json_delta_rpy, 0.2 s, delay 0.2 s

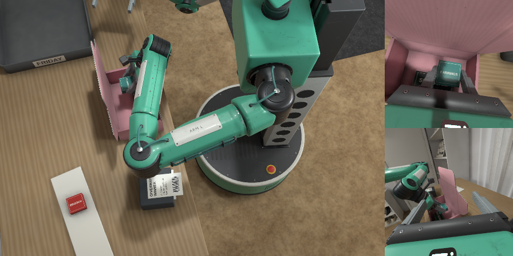R 552 -149 288, 22 97 -12, 98 -22 2, 110. L 525 46 112, 56 12 -82, 21 -98 0, 53. Base. Camera 332 730 1310, -2 -38 -92, -100 5 0

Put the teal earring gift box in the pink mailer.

{"left": {"position": {"x": 11.7, "y": 1.9, "z": -23.0}, "grip": 0.40}}
